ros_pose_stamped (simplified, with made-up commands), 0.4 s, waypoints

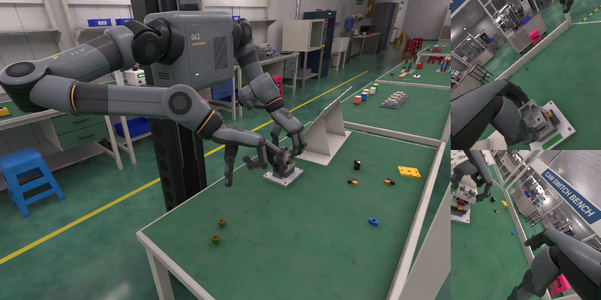R 478 -266 859, 30 -2 -95, 73 65 21, 96, tips 17 -13 122, 29 105 124, 6 107 124, -13 40 67. L 417 17 783, -1 -1 -100, -100 7 1, 49, tips 17 -12 124, 26 -78 125, 6 -78 125, -14 -43 56. Base. Camera 732 -658 1163, -58 68 -46, 77 63 -5
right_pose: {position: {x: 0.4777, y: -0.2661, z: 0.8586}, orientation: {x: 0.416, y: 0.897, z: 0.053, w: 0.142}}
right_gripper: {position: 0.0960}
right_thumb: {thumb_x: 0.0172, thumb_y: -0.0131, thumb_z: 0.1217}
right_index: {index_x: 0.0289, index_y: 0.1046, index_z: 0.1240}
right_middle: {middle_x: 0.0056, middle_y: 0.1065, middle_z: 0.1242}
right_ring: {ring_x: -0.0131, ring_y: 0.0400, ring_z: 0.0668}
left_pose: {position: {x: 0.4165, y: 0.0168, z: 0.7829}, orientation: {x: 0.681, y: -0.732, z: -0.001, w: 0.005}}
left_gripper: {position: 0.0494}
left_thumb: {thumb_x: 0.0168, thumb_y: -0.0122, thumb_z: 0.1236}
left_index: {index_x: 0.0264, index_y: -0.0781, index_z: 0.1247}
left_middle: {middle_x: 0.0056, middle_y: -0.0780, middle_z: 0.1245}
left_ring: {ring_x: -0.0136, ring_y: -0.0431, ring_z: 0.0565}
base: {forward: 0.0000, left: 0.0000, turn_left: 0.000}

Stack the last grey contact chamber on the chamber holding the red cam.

right_pose: {position: {x: 0.4778, y: -0.2659, z: 0.8587}, orientation: {x: 0.416, y: 0.897, z: 0.053, w: 0.142}}
right_thumb: {thumb_x: 0.0173, thumb_y: -0.0132, thumb_z: 0.1216}
right_index: {index_x: 0.0295, index_y: 0.1062, index_z: 0.1232}
right_middle: {middle_x: 0.0056, middle_y: 0.1061, middle_z: 0.1244}
right_ring: {ring_x: -0.0131, ring_y: 0.0400, ring_z: 0.0669}
left_pose: {position: {x: 0.4152, y: 0.0172, z: 0.7802}, orientation: {x: 0.663, y: -0.749, z: -0.001, w: 0.004}}
left_gripper: {position: 0.0344}
left_thumb: {thumb_x: 0.0193, thumb_y: -0.0323, thumb_z: 0.1206}
left_index: {index_x: 0.0255, index_y: -0.0686, index_z: 0.1236}
left_middle: {middle_x: 0.0056, middle_y: -0.0678, middle_z: 0.1228}
left_ring: {ring_x: -0.0135, ring_y: -0.0432, ring_z: 0.0565}
